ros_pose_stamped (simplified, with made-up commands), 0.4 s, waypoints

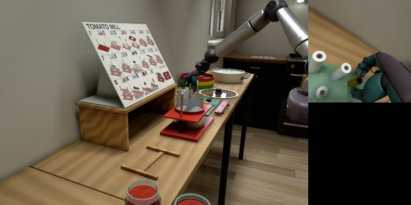R 645 -201 51, 0 0 -100, 99 -16 0, 31, tips 15 24 124, 23 70 125, 6 70 125, -10 40 66, -22 39 60. Base. Camera 195 1102 395, 44 -85 -29, -89 -46 0
pose: {position: {x: 0.6454, y: -0.2012, z: 0.0508}, orientation: {x: -0.761, y: -0.648, z: -0.002, w: 0.001}}
gripper: {position: 0.0310}
thumb: {thumb_x: 0.0147, thumb_y: 0.0237, thumb_z: 0.1242}
index: {index_x: 0.0235, index_y: 0.0696, index_z: 0.1253}
middle: {middle_x: 0.0061, middle_y: 0.0697, middle_z: 0.1253}
ring: {ring_x: -0.0101, ring_y: 0.0403, ring_z: 0.0662}
little: {little_x: -0.0217, little_y: 0.0393, little_z: 0.0596}
base: {forward: 0.0000, left: 0.0000, turn_left: 0.000}

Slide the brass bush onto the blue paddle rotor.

pose: {position: {x: 0.6451, y: -0.2014, z: 0.0504}, orientation: {x: -0.761, y: -0.648, z: -0.002, w: 0.001}}
gripper: {position: 0.0206}
thumb: {thumb_x: 0.0147, thumb_y: 0.0287, thumb_z: 0.1242}
index: {index_x: 0.0235, index_y: 0.0646, index_z: 0.1253}
middle: {middle_x: 0.0061, middle_y: 0.0648, middle_z: 0.1253}
little: {little_x: -0.0215, little_y: 0.0390, little_z: 0.0590}
base: {forward: 0.0000, left: 0.0002, turn_left: 0.000}
